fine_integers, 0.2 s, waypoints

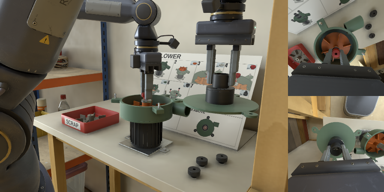R 469 -339 227, 0 0 -100, -20 98 0, 35. L 472 -112 158, 0 0 -100, -46 -89 0, 25. Base. Camera -8 -564 304, 70 68 -23, 69 -72 0
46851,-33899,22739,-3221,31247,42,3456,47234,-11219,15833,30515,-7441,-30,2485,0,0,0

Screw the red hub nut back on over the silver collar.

46847,-33892,22865,-3225,31238,25,2481,47326,-11141,15880,30323,-8025,62,3585,1,-2,1
